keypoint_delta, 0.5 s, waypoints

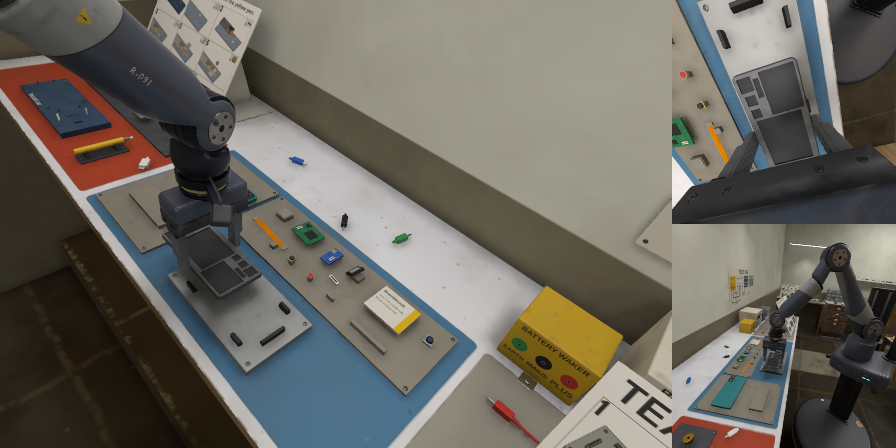R -131 466 446, 0 100 0, -71 0 -71, 77. Base. Camera 522, 9 65 75, 99 -14 0

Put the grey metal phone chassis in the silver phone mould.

R547518451497501495502500502 B500500500
